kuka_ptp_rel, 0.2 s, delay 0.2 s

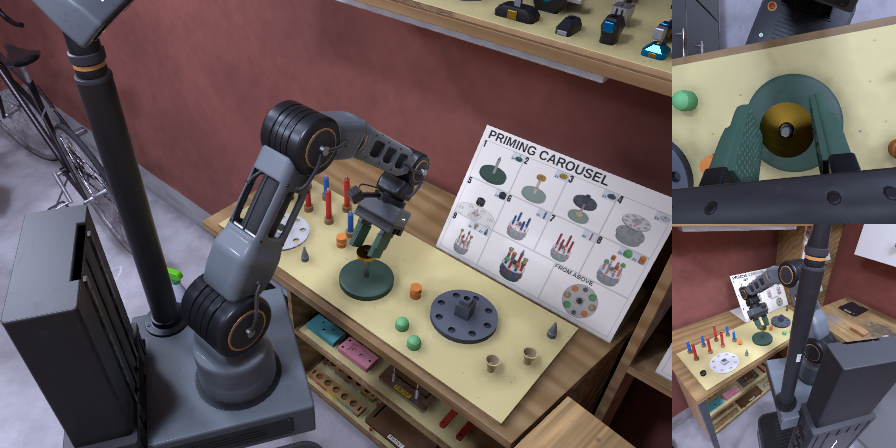R joints -31 30 100 0 89 0, 362 179 113, -54 -33 -77, -52 86 0, 40. Torso joints 531. Base. Camera 79 -675 922, 19 74 -64, 97 -26 -2

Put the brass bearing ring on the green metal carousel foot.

PTP_REL {A1 -0.02, A2 0.94, A3 0.20, A4 0.01, A5 -1.11, A6 0.01}
GRIP(29.4)
